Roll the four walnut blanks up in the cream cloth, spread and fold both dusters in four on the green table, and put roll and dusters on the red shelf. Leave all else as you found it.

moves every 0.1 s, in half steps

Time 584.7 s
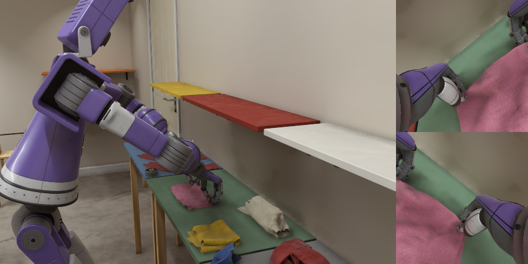C512 R508647606500600500592500538000t515542623i521556625m504556625r487552622e478577524 L492647654500600500403500475000t515460622i520444624m504444624r487447622e414553672

R502500500t500489501i500508501m500511501r500509501 L502500500t500513503i501487502m500486502r500490501
R504500501t500475502i500521501m500520501r500526501 L504498501t500529503i500476502m500477502r500471501
R506498501t500471501m500522500r500528500 L506498501t499532502i500472501m500474501r500469499
R506498503i500517500m500514500 L506498501i500480499m500483499
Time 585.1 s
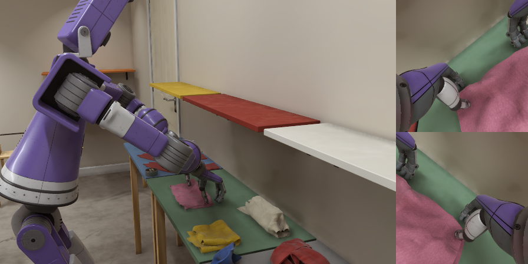C512 R509647606500600500592500538037t515522625i521573626m504574625r487574623e478577524 L493647654500600500403500475046t515484625i521422626m504422627r487422623e415553672

R506498503m500508500 L506500501t500510499m500490499
R506498501m500503500r500502499 L506498503
R506498501 L506498503
R506496501 L506496501
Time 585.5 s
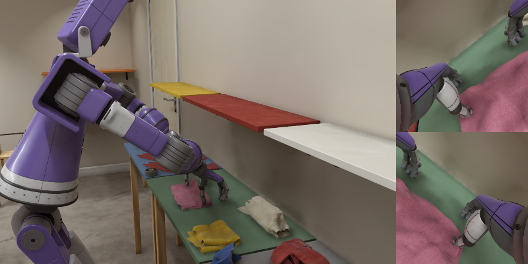C512 R510646606500600500592500538054t515512624i521581626m504582625r487582622e479577524 L494646654500600500403500475066t515493624i521412625m504413625r487412621e415552672

R506494503 L504494501
R504488501 L504486501
R502482498 L504480501500502502500
R503474496 L502474498499504504500
